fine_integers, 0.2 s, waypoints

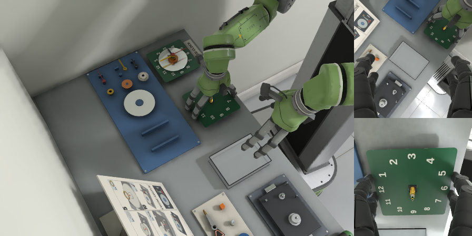R 366 -42 26, 0 0 -100, -99 -16 0, 126, tips 18 -73 147, 18 71 147, -18 72 147, -18 -73 147. L 346 164 212, 31 -29 -91, -71 -70 -2, 126, tips 18 74 147, 18 -74 147, -18 -74 147, -18 74 147. Base. Camera 718 499 1054, -20 -45 -87, -92 39 1
36572,-4187,2594,23882,-20375,-71,12610,1842,-7264,14665,1842,7148,14714,-1842,7152,14706,-1842,-7262,14688,34640,16420,21224,27046,-11316,6024,12610,1842,7401,14657,1842,-7409,14653,-1842,-7409,14653,-1842,7409,14653,0,0,0

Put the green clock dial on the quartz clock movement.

36570,-4200,2599,23885,-20388,-69,11341,1842,-6697,14818,1842,6407,14910,-1842,6463,14904,-1842,-6302,14991,34635,16371,21234,27052,-11320,6039,12610,1842,7402,14656,1842,-7409,14653,-1842,-7409,14653,-1842,7410,14652,-69,15,-1
